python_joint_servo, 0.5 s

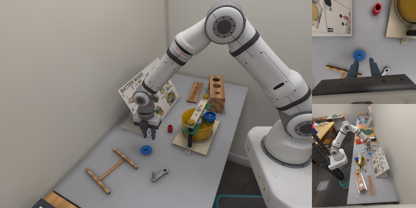R joints 11 38 104 0 39 94, 582 -105 96, -1 0 -100, -96 27 1, 30. Torso joints 527. Base. Camera 469 514 741, 9 -80 -60, -100 -7 -7
arm.servo_j([0.198, 0.668, 1.810, -0.002, 0.676, 1.647])
arm.gripper.move(0.030)
torso.move(0.527)
base.move(0.000, 0.000, 0.000)

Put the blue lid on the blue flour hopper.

arm.servo_j([0.179, 0.782, 1.742, 0.003, 0.618, 1.495])
